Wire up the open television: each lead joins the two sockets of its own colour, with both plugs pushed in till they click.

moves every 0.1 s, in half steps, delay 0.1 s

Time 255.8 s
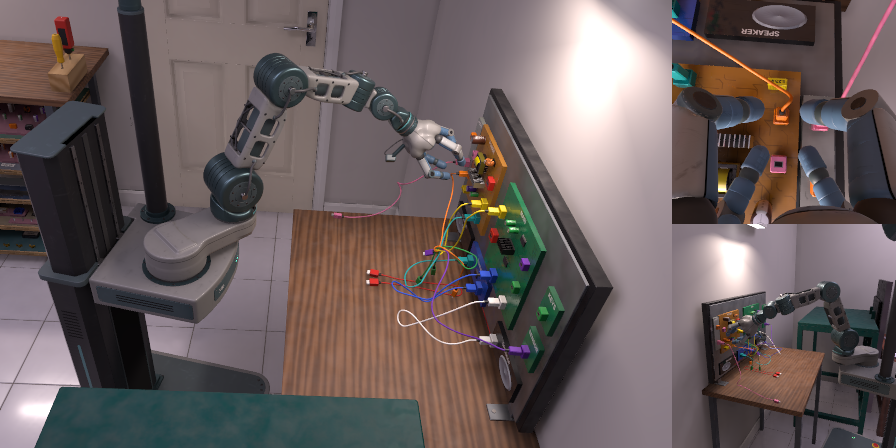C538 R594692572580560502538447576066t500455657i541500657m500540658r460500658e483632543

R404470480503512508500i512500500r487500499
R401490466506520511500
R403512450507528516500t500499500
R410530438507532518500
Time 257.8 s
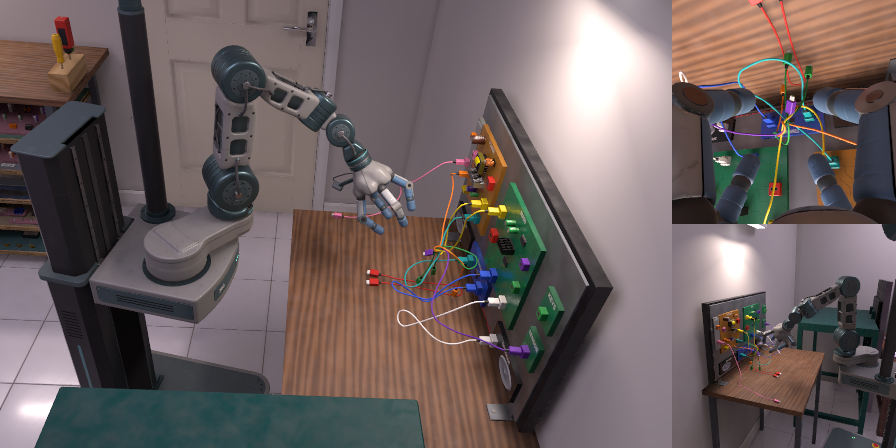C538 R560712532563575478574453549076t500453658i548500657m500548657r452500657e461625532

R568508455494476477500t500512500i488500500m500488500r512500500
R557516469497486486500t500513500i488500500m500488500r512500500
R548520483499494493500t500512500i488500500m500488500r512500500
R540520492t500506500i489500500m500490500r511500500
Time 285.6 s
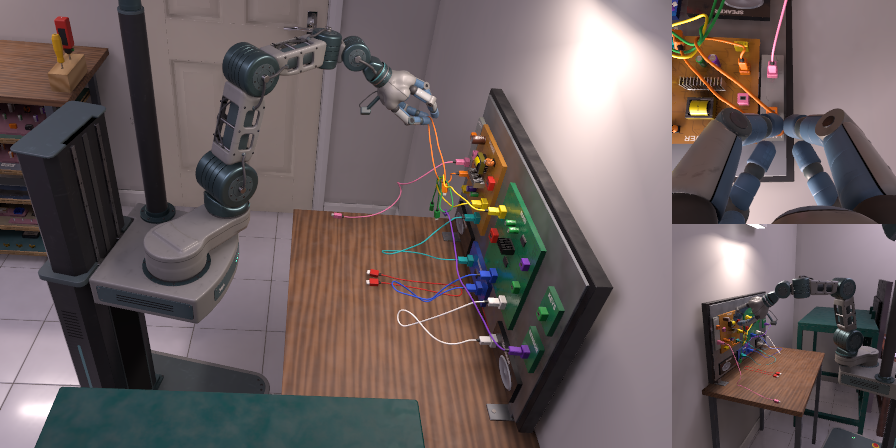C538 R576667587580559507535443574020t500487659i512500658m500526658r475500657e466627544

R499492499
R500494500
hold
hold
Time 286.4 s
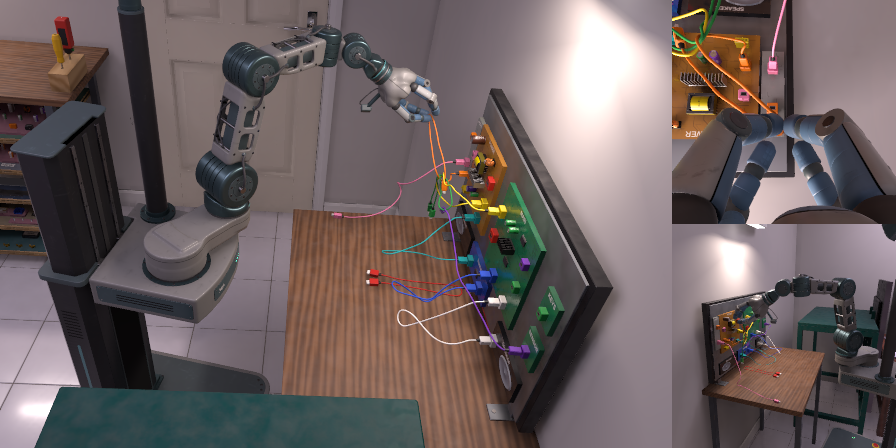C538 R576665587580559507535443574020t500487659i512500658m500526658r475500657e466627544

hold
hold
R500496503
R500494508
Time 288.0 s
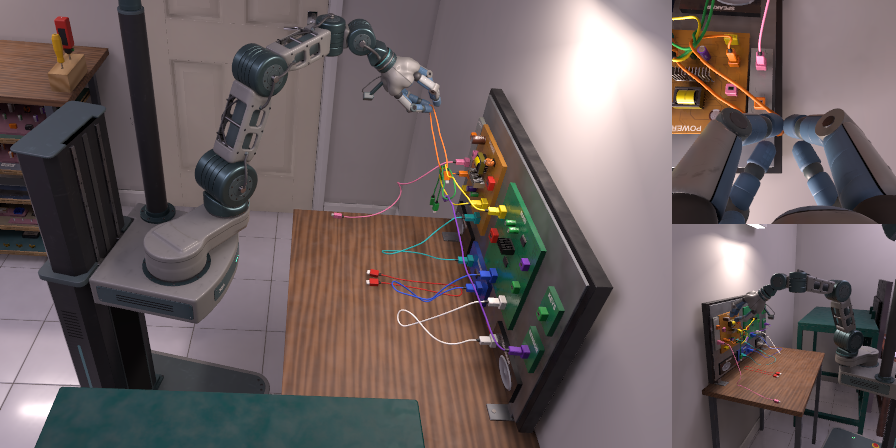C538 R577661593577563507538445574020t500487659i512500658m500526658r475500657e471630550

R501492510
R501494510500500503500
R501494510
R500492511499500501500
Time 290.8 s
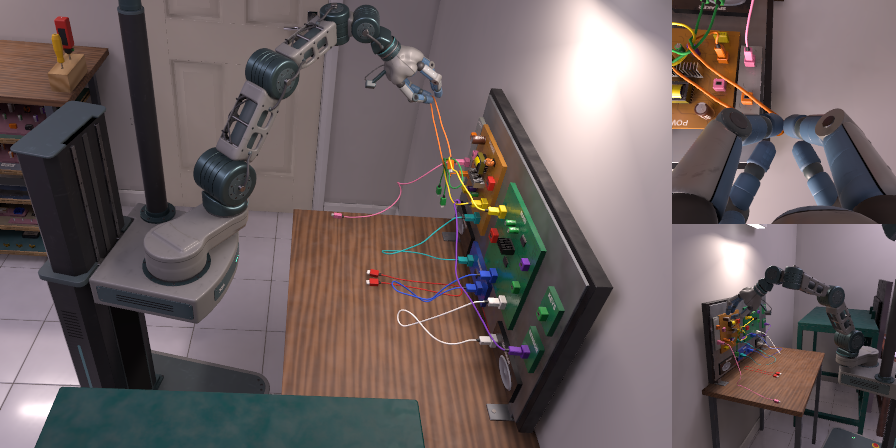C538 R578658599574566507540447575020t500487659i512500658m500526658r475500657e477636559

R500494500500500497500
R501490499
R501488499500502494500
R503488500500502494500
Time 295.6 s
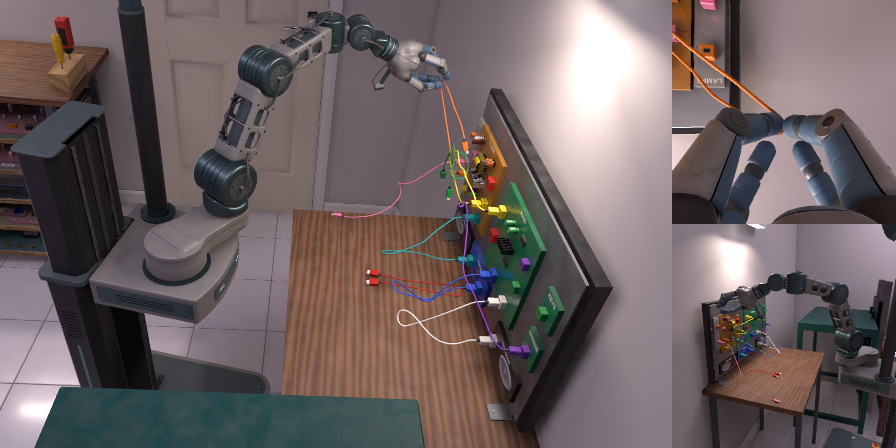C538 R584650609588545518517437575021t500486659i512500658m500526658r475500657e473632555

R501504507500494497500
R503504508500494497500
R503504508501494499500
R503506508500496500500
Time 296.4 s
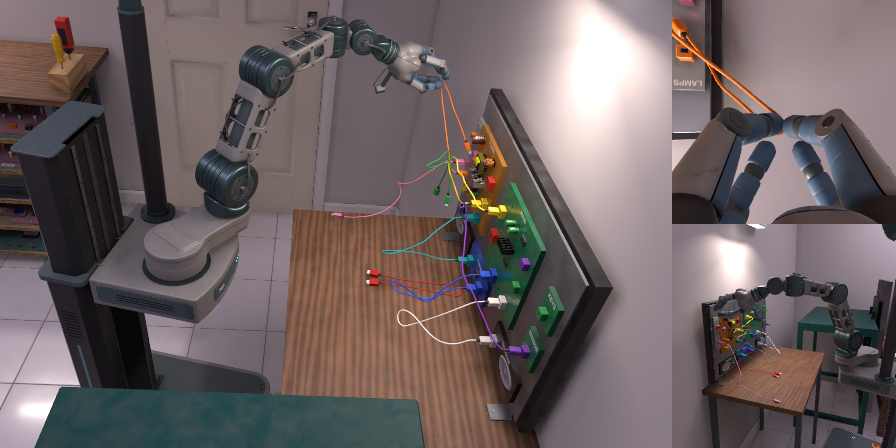C538 R584653613587543524511436576021t500486659i511500658m500526658r475500657e474632554

R501504510
R501504510501496499500
R500504511500494497500
R501504510500494497500
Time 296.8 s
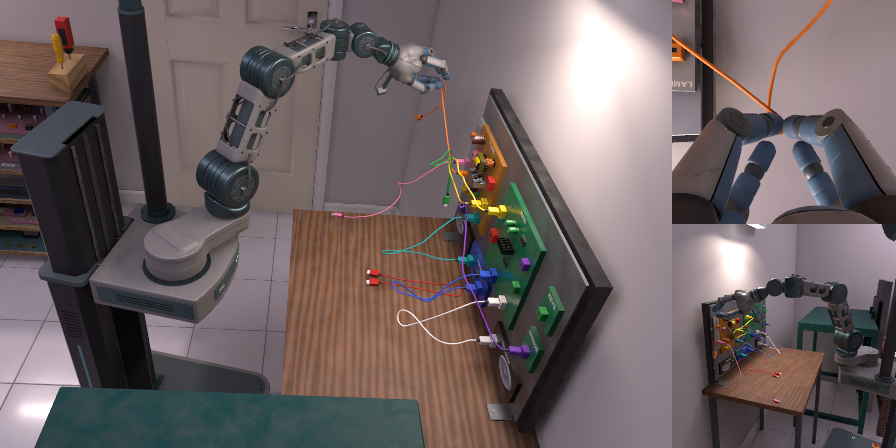C538 R585654615586542527508436576021t500486659i511500658m500526658r475500657e474632553

R501504510501494499500
R501504513501494499500
R501504510
R501504510499494499500
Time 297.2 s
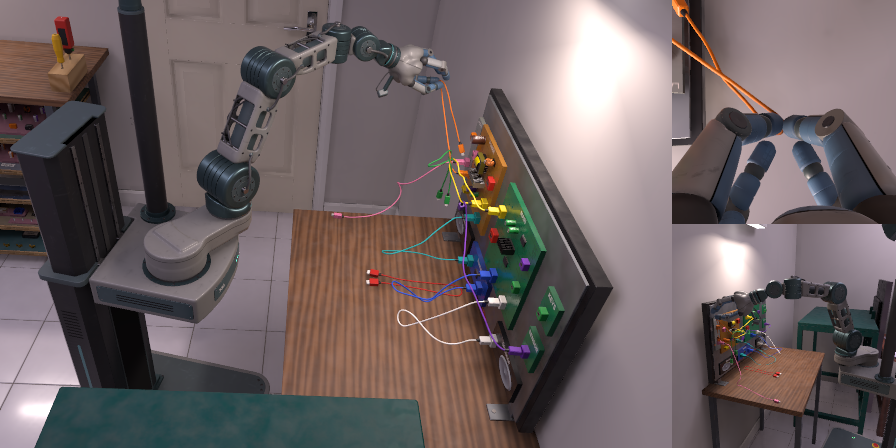C538 R585655617586541530504435576021t500486659i511500658m500526658r475500657e475632552

R501504510
R500502506501496499500
hold
R499498501
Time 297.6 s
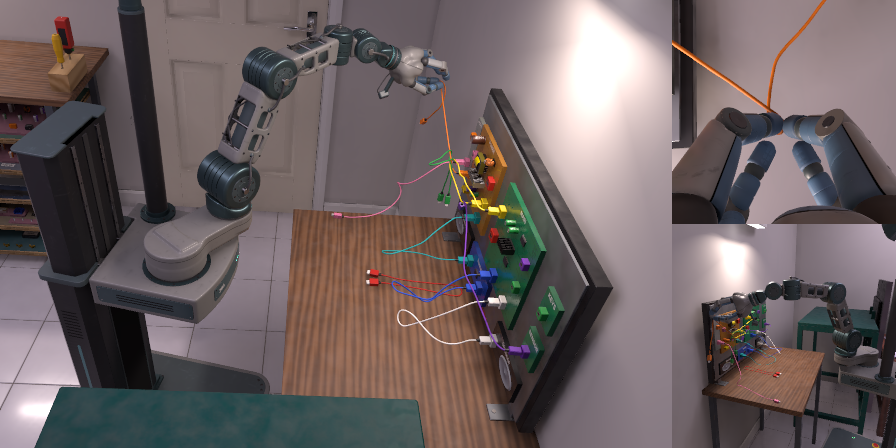C538 R586656619585541533501436577021t500486659i511500658m500526658r475500657e476632552

hold
hold
hold
hold
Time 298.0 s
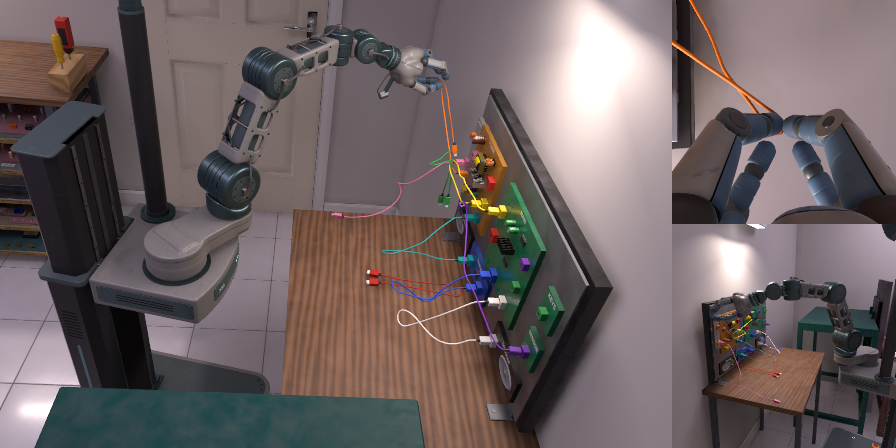C538 R586656619585540533501435576021t500486659i511500658m500526658r475500657e476632552

hold
hold
hold
hold
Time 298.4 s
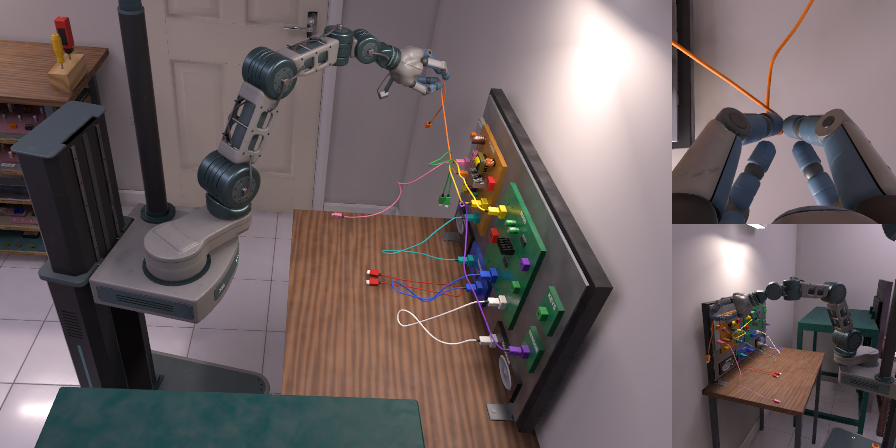C538 R586656619585540533501435576021t500486659i511500658m500526658r475500657e476632552

hold
hold
hold
hold
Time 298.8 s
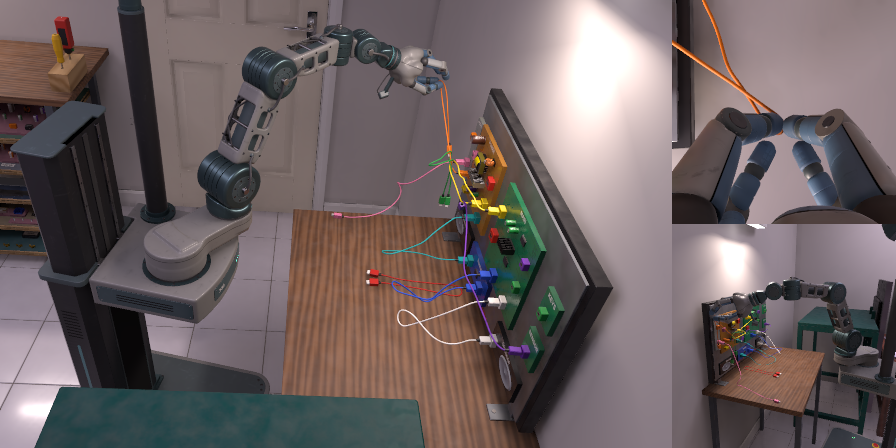C538 R586656619585540533501435576021t500486659i511500658m500526658r475500657e476632552

hold
hold
hold
hold
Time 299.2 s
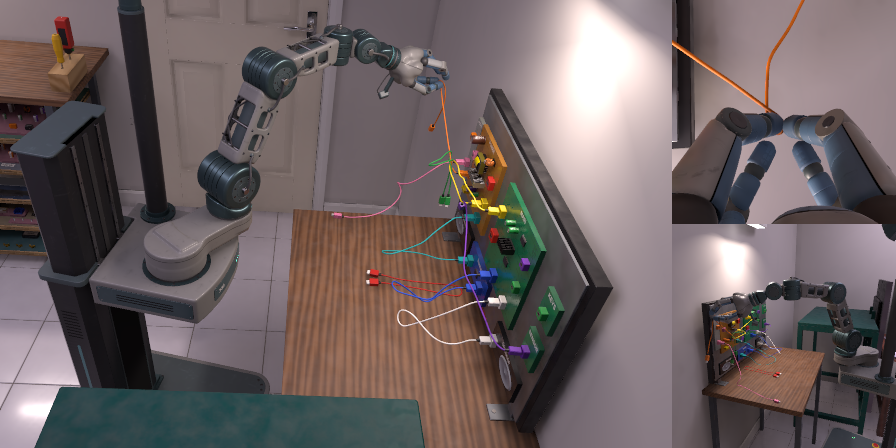C538 R586656619585540533501435576021t500486659i511500658m500526658r475500657e476632552

hold
hold
hold
hold
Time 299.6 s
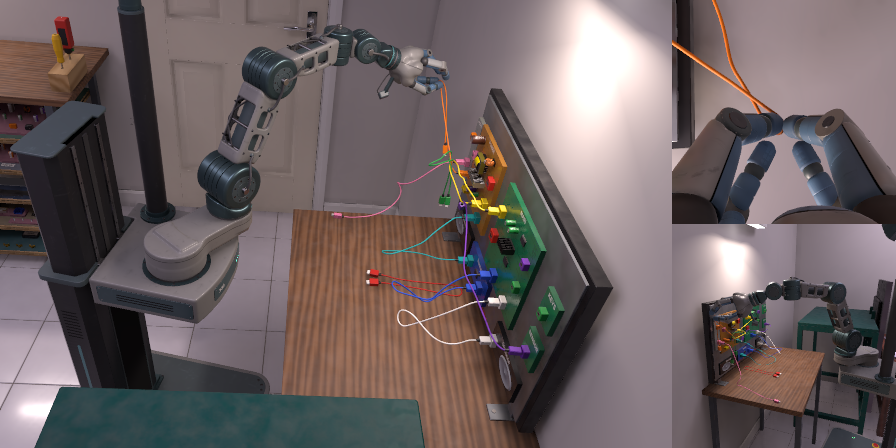C538 R586656619585540533501435576021t500486659i511500658m500526658r475500657e476632552

hold
hold
hold
hold
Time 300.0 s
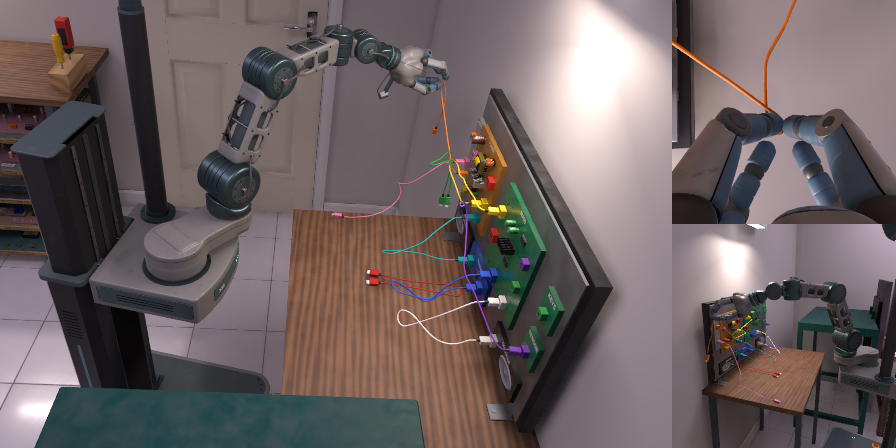C538 R586656619585540533501435576021t500486659i511500658m500526658r475500657e476632552

hold
hold
hold
hold
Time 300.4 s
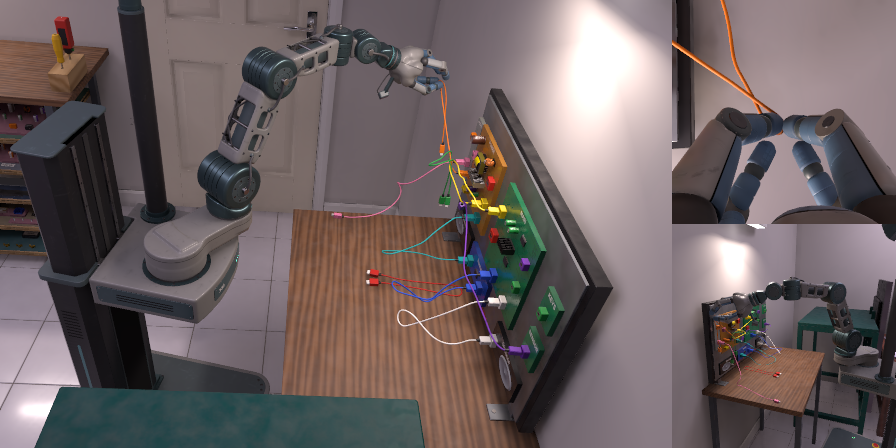C538 R586656619585540533501435576021t500486659i511500658m500526658r475500657e476632552

hold
hold
hold
hold
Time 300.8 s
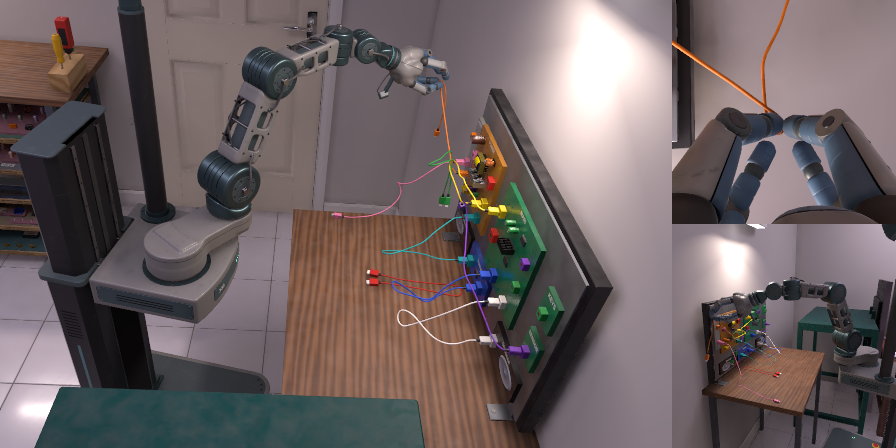C538 R586656619585540533501435576021t500486659i511500658m500526658r475500657e476632552

hold
hold
hold
hold
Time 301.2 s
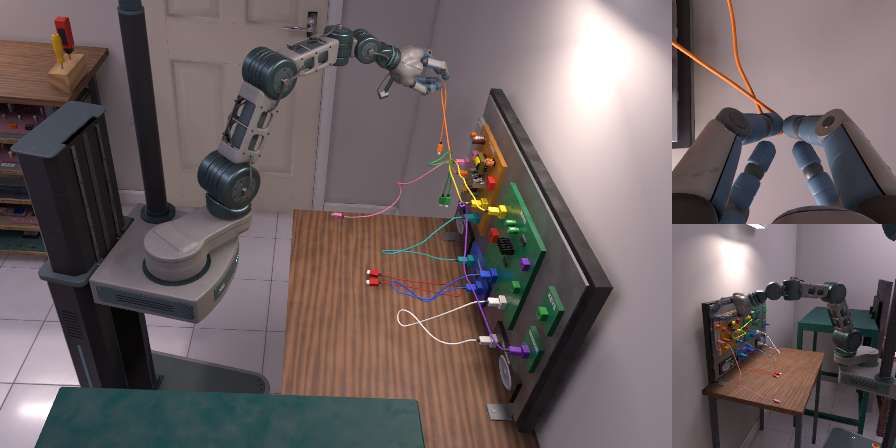C538 R586656619585540533501435576021t500486659i511500658m500526658r475500657e476632552

hold
hold
hold
hold
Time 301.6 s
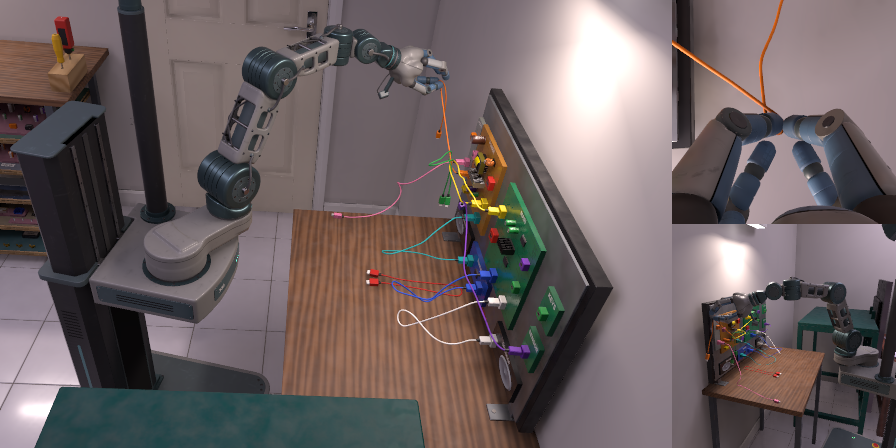C538 R586656619585540533501435576021t500486659i511500658m500526658r475500657e476632552

hold
hold
hold
hold
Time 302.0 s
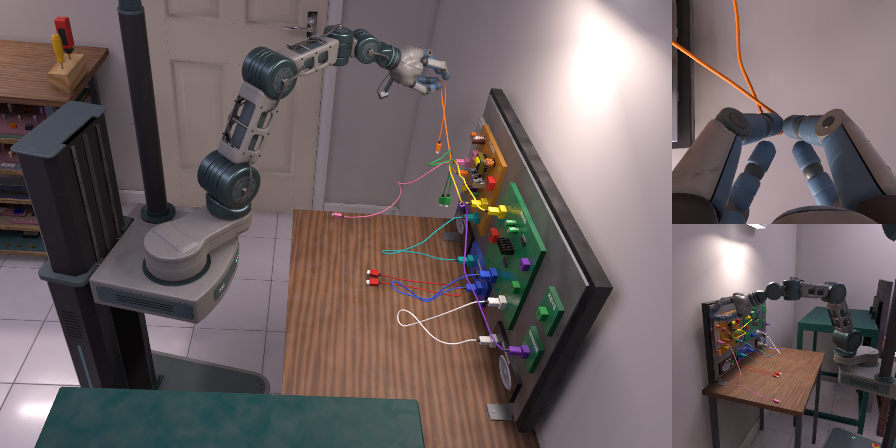C538 R586656619585540533501435576021t500486659i511500658m500526658r475500657e476632552

hold
hold
hold
hold
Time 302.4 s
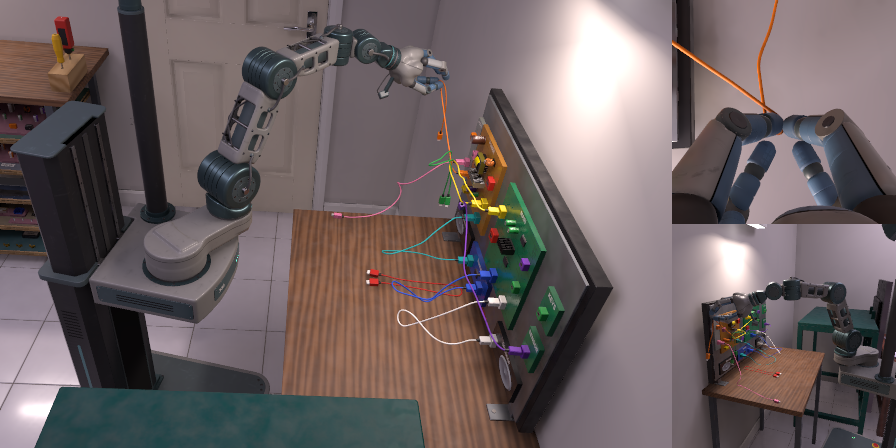C538 R586656619585540533501435576021t500486659i511500658m500526658r475500657e476632552

hold
hold
hold
hold
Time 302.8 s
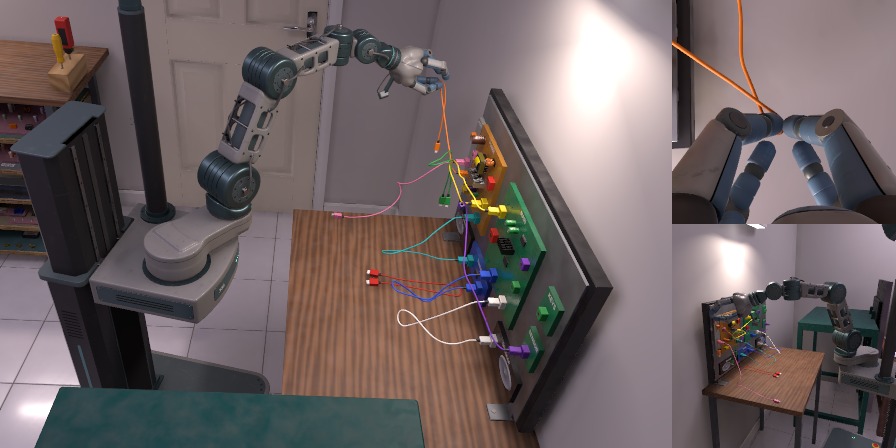C538 R586656619585540533501435576021t500486659i511500658m500526658r475500657e476632552

hold
hold
hold
hold
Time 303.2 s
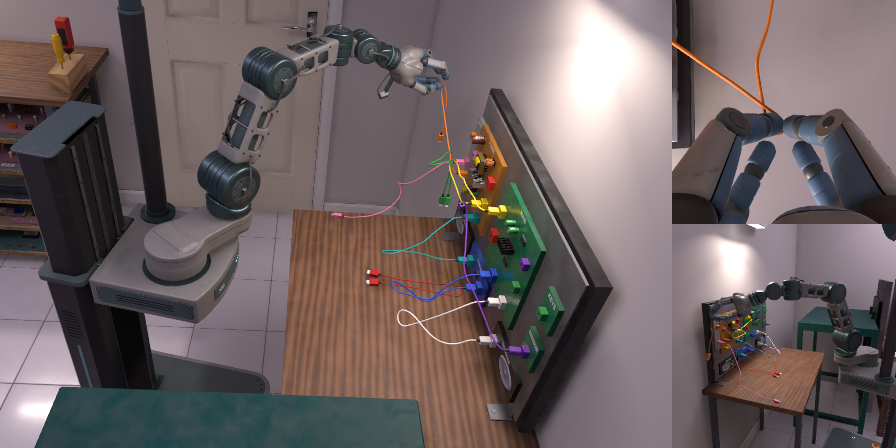C538 R586656619585540533501435576021t500486659i511500658m500526658r475500657e476632552

hold
hold
hold
hold
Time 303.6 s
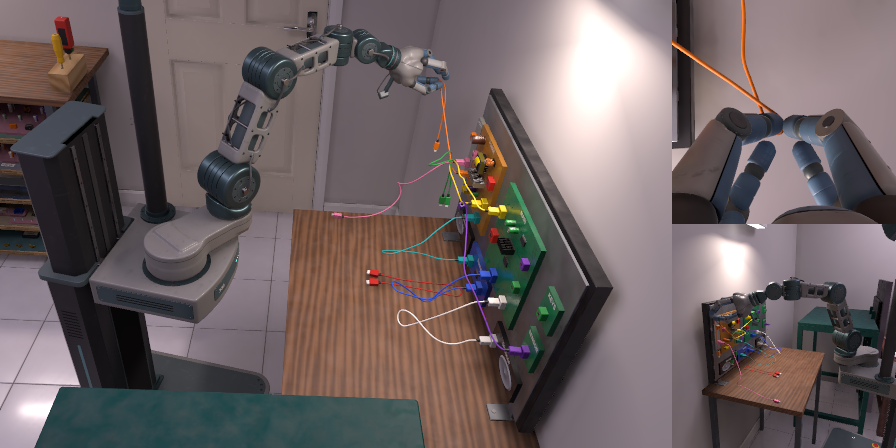C538 R586656619585540533501435576021t500486659i511500658m500526658r475500657e476632552

hold
hold
hold
hold
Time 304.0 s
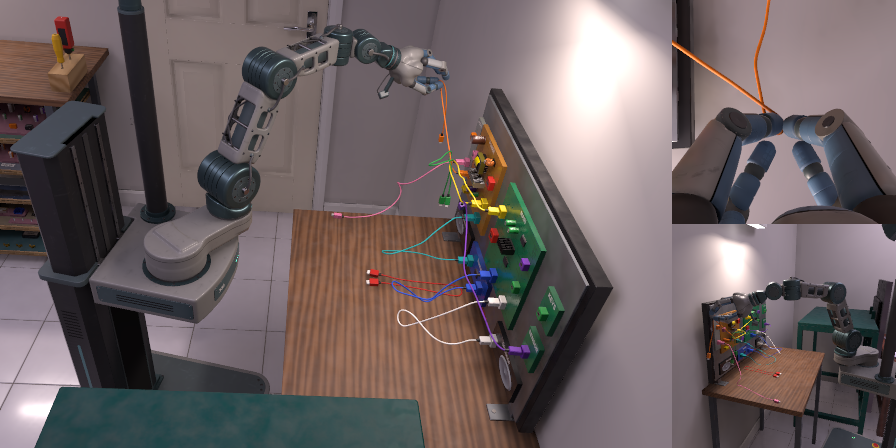C538 R586656619585540533501435576021t500486659i511500658m500526658r475500657e476632552

hold
hold
hold
hold
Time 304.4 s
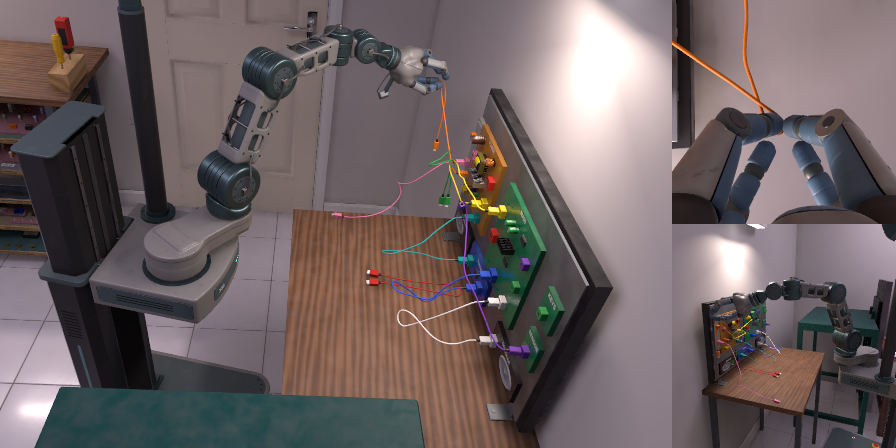C538 R586656619585540533501435576021t500486659i511500658m500526658r475500657e476632552

hold
hold
hold
hold
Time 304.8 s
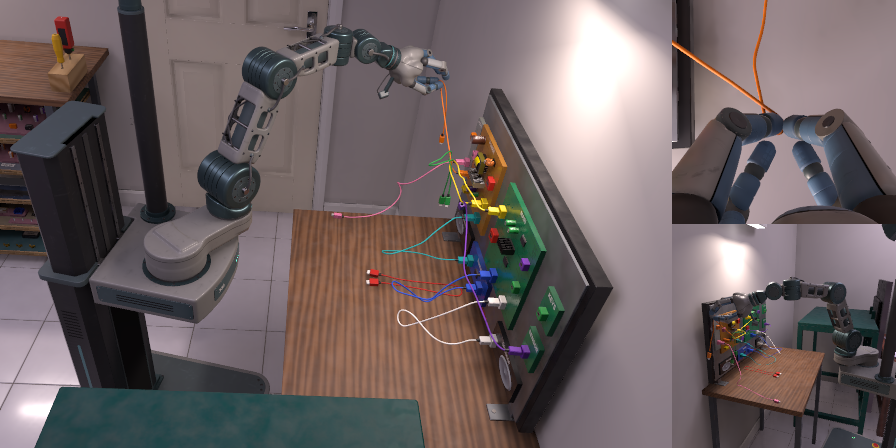C538 R586656619585540533501435576021t500486659i511500658m500526658r475500657e476632552

hold
hold
hold
hold
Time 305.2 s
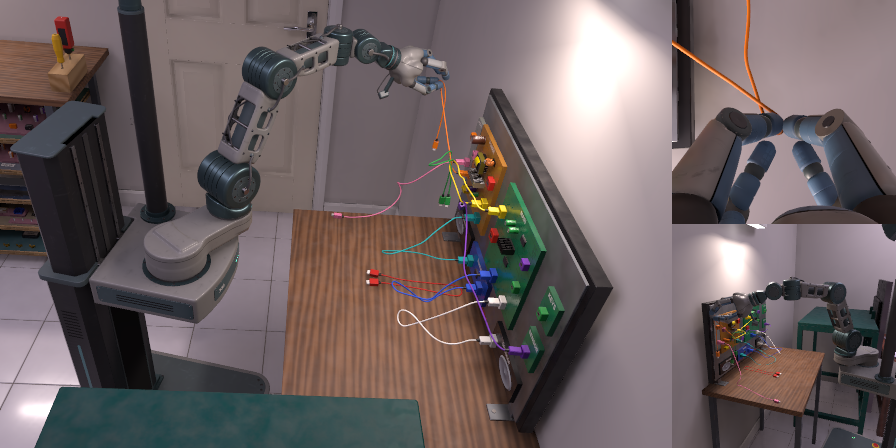C538 R586656619585540533501435576021t500486659i511500658m500526658r475500657e476632552

hold
hold
hold
hold
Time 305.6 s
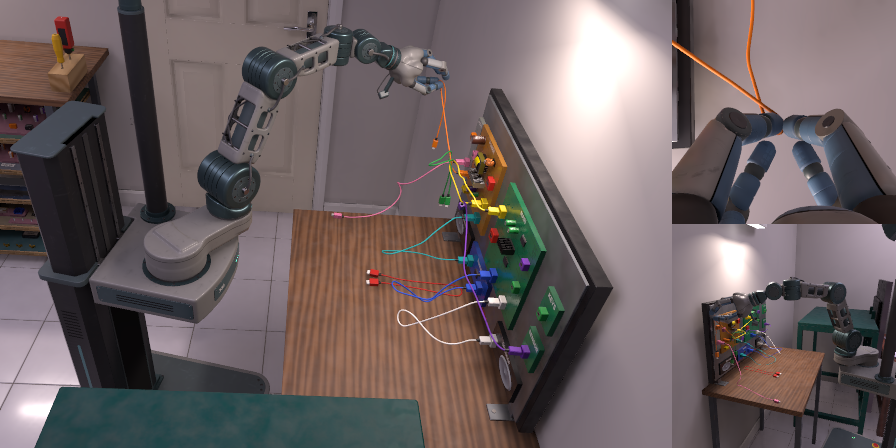C538 R586656619585540533501435576021t500486659i511500658m500526658r475500657e476632552

hold
hold
hold
hold
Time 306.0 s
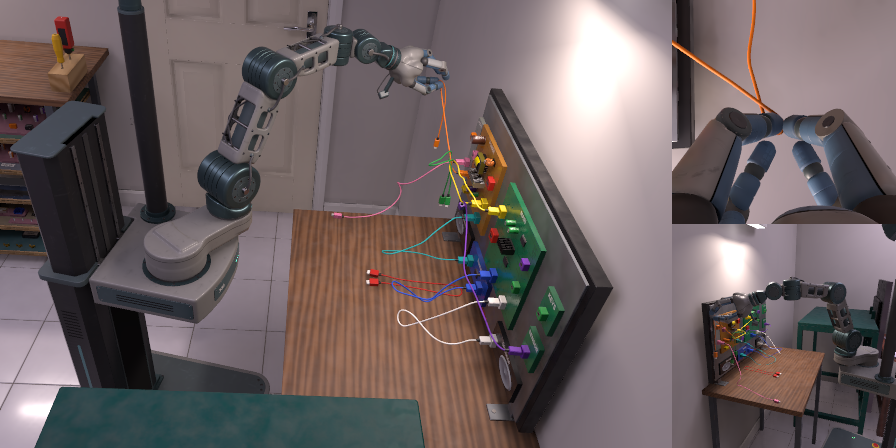C538 R586656619585540533501435576021t500486659i511500658m500526658r475500657e476632552

hold
hold
hold
hold
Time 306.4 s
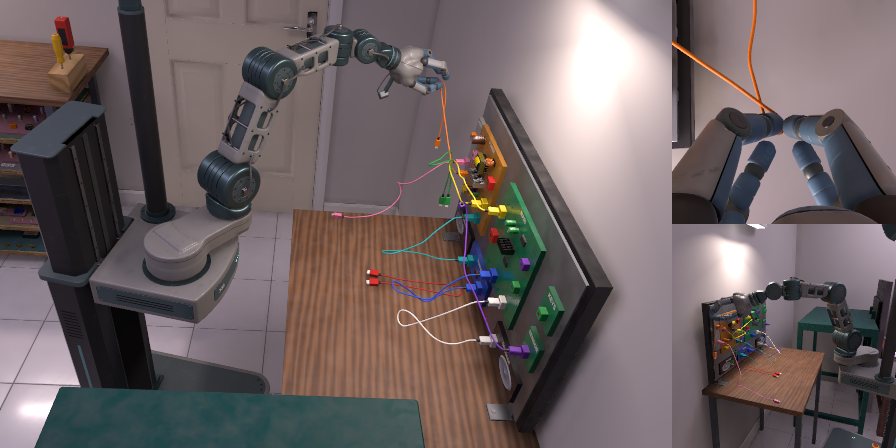C538 R586656619585540533501435576021t500486659i511500658m500526658r475500657e476632552

hold
hold
hold
R486498489499504504500
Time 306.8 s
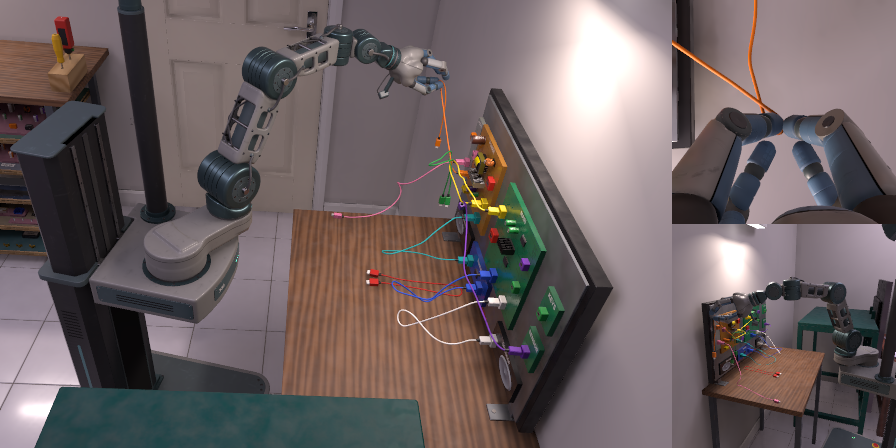C538 R586656619585540533501435576021t500486659i511500658m500526658r475500657e476632552

R472498477499508507500
R462496473499512510500
R462498470497514511500
R462500470496512513500
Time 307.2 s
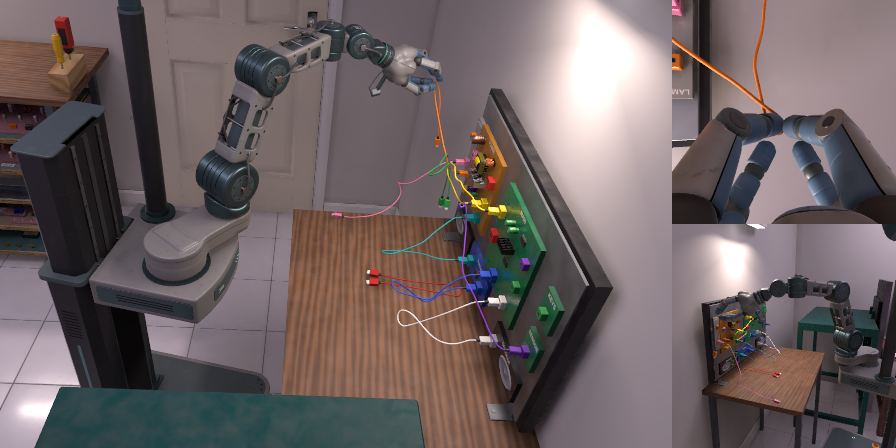C538 R581655616585544529507436577021t500486659i511500658m500526658r475500657e472631551

R462500467497512511500
R462500467497512511500
R462500467497514511500
R463500469497514511500
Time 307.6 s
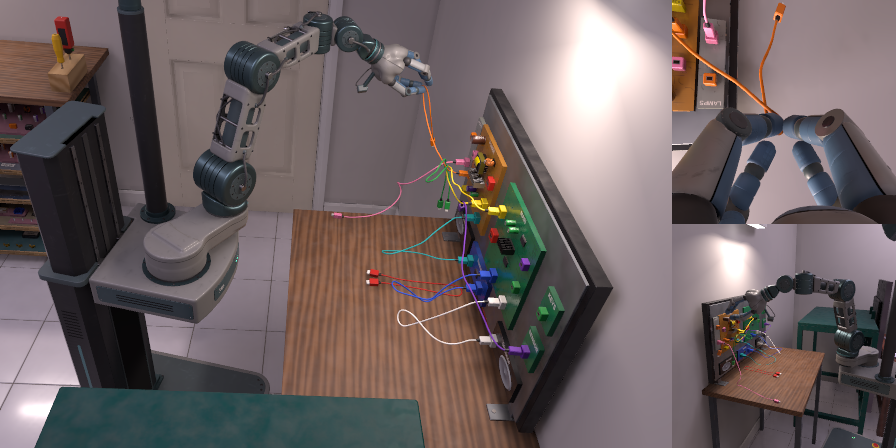C538 R572655608583552520520439577020t500486659i511500658m500526658r475500657e466629550

R462500467497512511500
R465502465497512511500
R466504463497512511500
R469506463497512511500
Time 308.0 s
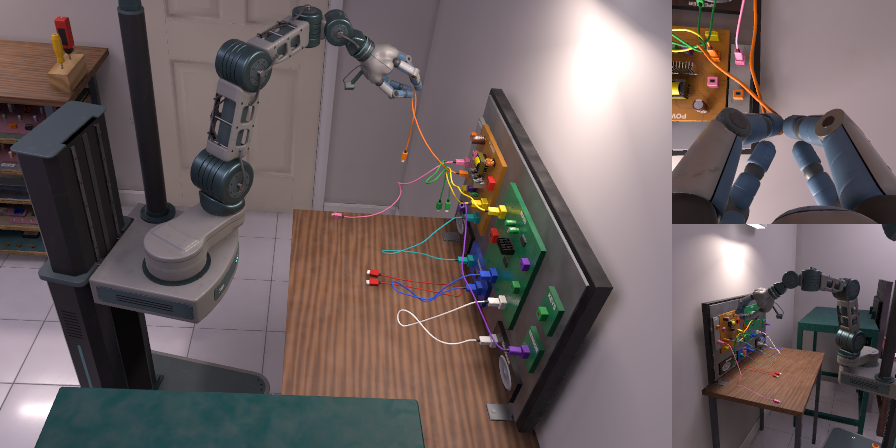C538 R564656601580559512532442575020t500486659i511500658m500526658r475500657e462628549

R470508462499512513500
R475512460499510513500
R476514459499510513500
R479514459499510513500e486498494
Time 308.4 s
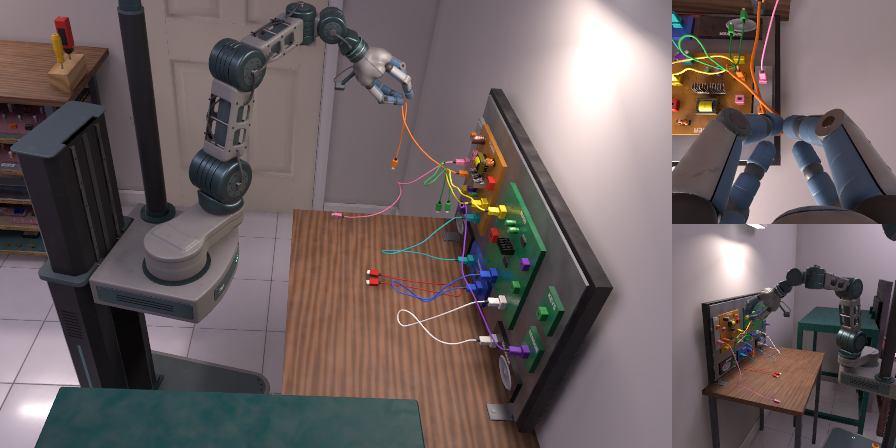C538 R558658593575566505542446573020t500486659i511500658m500526658r475500657e459627547

R479514459499510513500
R477516458500508511500
R477516458500508511500
R479516456500510511500
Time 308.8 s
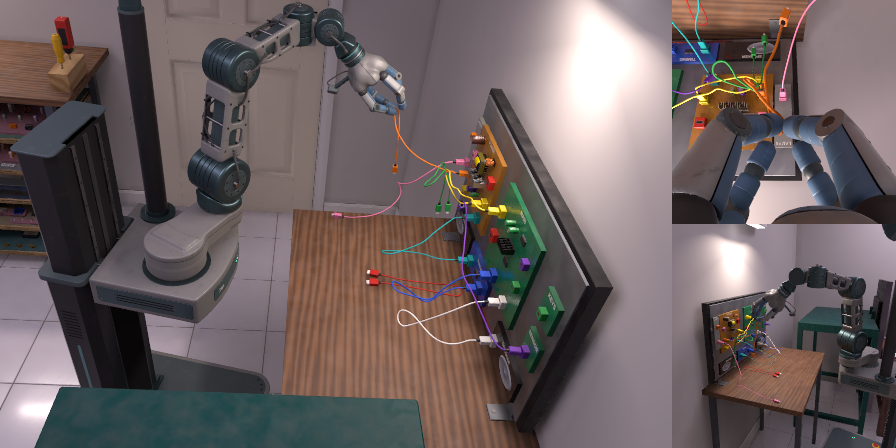C538 R553662584569572501551450570020t500486659i511500658m500526658r475500657e456626544

R480514460499510513500
R482514462499508513500
R483512466499508510500
R487508479500506506500
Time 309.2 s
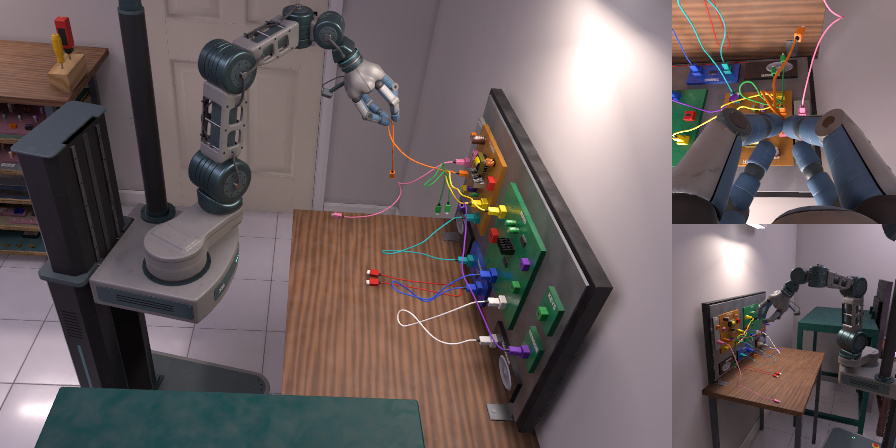C538 R549665575563577496559455567020t500486659i511500658m500526658r475500657e454625541

hold
hold
hold
hold
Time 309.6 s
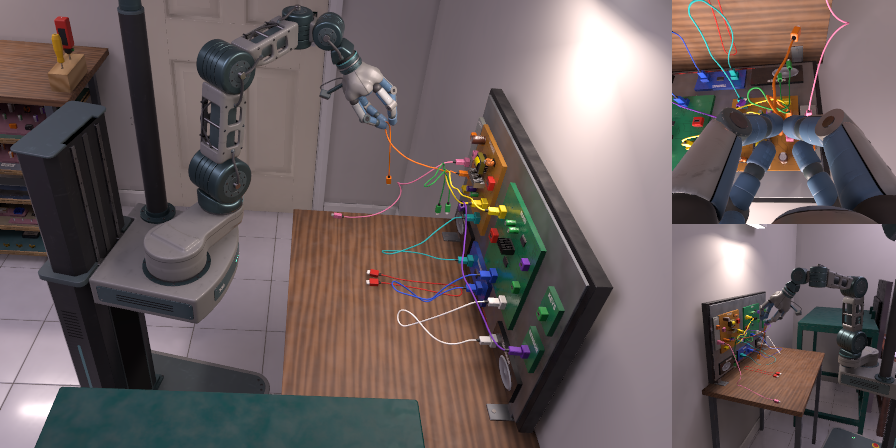C538 R547666573562579495561456566020t500486659i511500658m500526658r475500657e453625540

hold
hold
hold
hold
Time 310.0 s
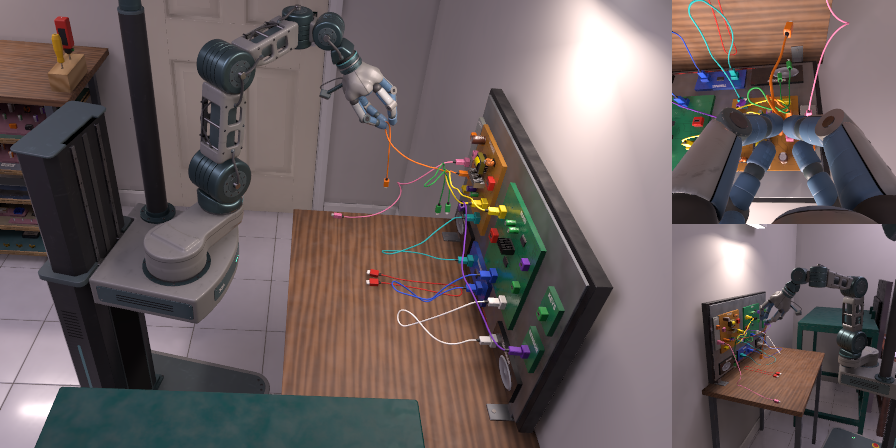C538 R547666573562579495561456566020t500486659i511500658m500526658r475500657e453625540

hold
hold
hold
hold
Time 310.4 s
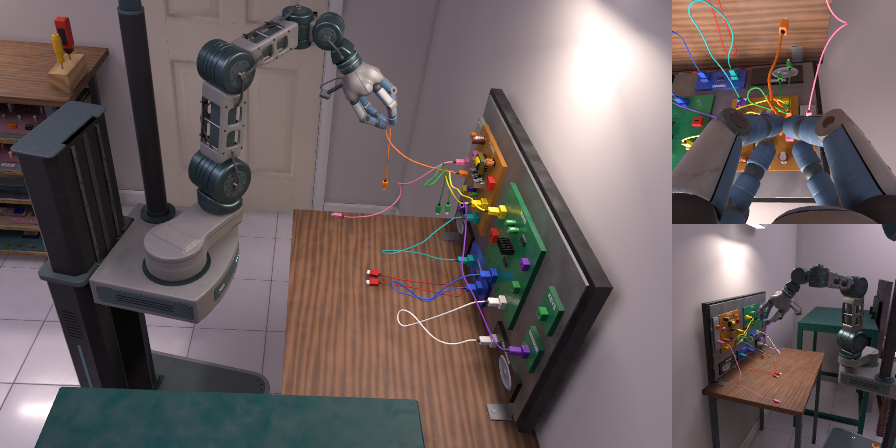C538 R547666574562579495561456566020t500486659i511500658m500526658r475500657e453625540

hold
hold
hold
hold
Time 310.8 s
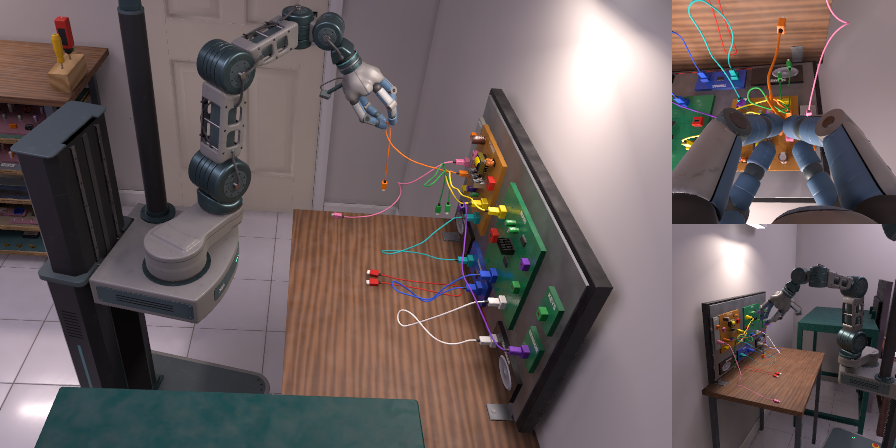C538 R547666574562579495561456566020t500486659i511500658m500526658r475500657e453625540

hold
hold
hold
R496520499
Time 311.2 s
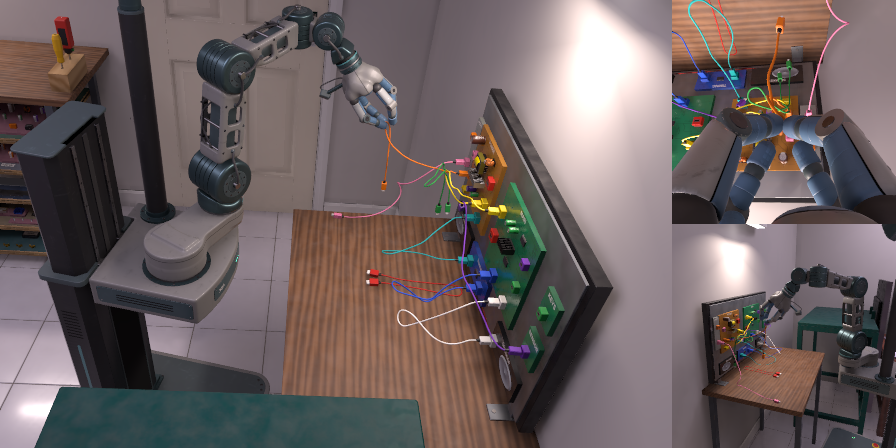C538 R547666574562579495561456566020t500486659i511500658m500526658r475500657e453625540

R493540499500500503500
R489550497
R489554497
R487556499501500501500
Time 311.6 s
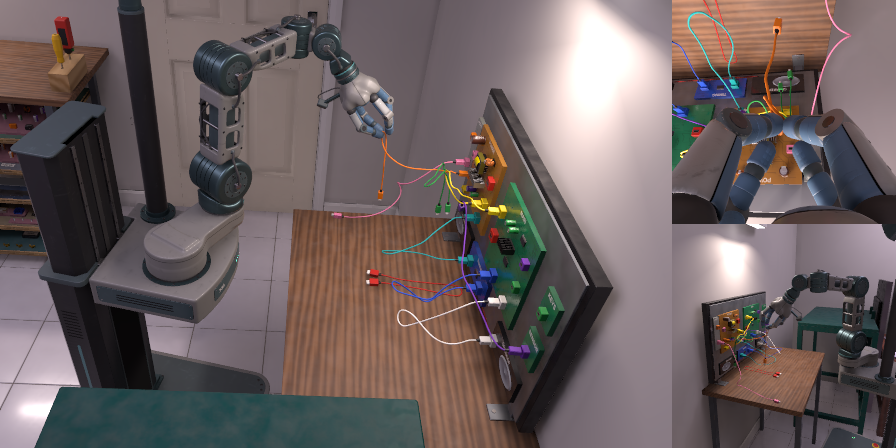C538 R546674573561579495562457566020t500486659i511500658m500526658r475500657e452625538

R487556499500500503500
R489554497500500503500
R492552497500498503500
R493548496
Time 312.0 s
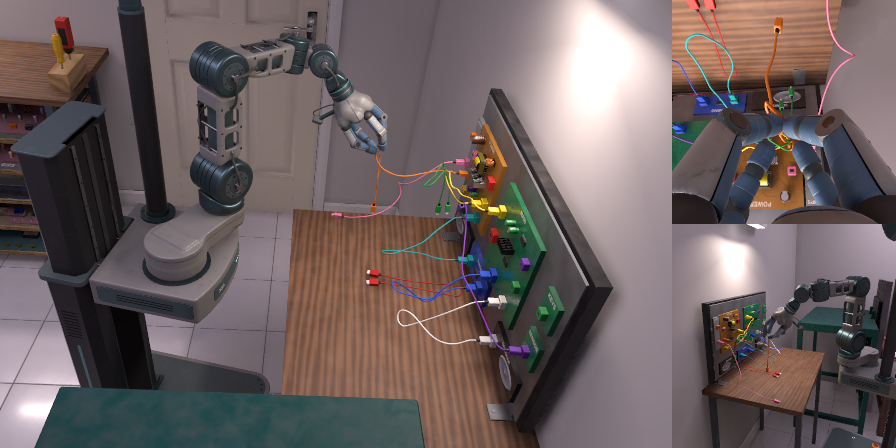C538 R544686573560580495562458566020t500486659i511500658m500526658r475500657e451625535

R494546497501500504500
R494542497
R497538497
R497536497
